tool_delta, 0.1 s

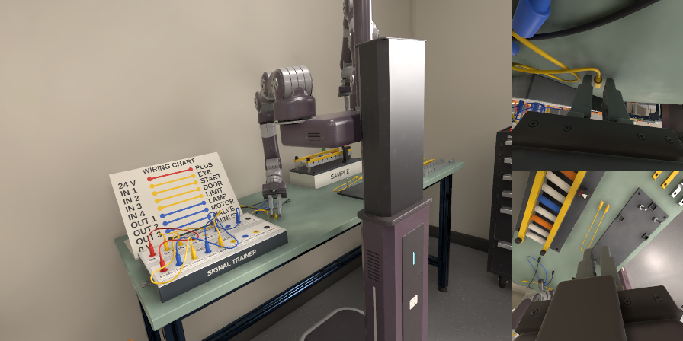R 462 62 1392, 0 100 1, 99 1 -17, 13. L 28 402 1005, -8 71 -70, 99 1 -11, 20. Base. Camera 1240, -3 22 98, 99 12 0

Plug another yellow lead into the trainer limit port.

R500500500500500500500 L499500500499500501480 B500500500
